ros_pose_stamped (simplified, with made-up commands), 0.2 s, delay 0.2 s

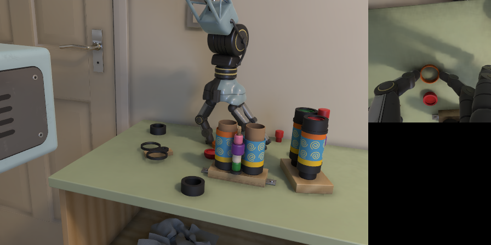R 874 -7 804, 0 0 -100, 0 -100 0, 46, tips 0 -35 176, 30 122 160, 0 34 179, -30 124 157. Camera -14 -318 1144, 86 42 -30, 44 -90 3
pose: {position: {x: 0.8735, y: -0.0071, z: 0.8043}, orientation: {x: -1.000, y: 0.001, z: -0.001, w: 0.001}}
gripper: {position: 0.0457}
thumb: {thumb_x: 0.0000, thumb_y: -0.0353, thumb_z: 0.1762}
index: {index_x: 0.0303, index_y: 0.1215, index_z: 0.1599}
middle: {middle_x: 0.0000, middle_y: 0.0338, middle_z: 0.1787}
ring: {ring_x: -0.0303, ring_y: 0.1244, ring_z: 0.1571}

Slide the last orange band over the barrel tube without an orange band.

pose: {position: {x: 0.8727, y: -0.0070, z: 0.8332}, orientation: {x: -1.000, y: 0.014, z: -0.001, w: 0.002}}
gripper: {position: 0.0296}
thumb: {thumb_x: 0.0000, thumb_y: -0.0305, thumb_z: 0.1752}
index: {index_x: 0.0303, index_y: 0.1160, index_z: 0.1644}
middle: {middle_x: 0.0000, middle_y: 0.0261, middle_z: 0.1772}
ring: {ring_x: -0.0303, ring_y: 0.1120, ring_z: 0.1669}
